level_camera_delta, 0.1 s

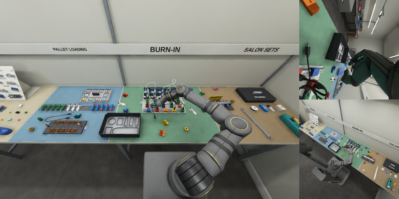R 24 556 451, -61 67 42, -64 -10 -76, 9, tips 14 24 91, 15 55 92, 6 37 62. Base. Head 0 48. Camera 699, 0 74 67, 100 0 0

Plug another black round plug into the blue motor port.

R504508498484511489499t500500500i500500500m500499499 B500500500
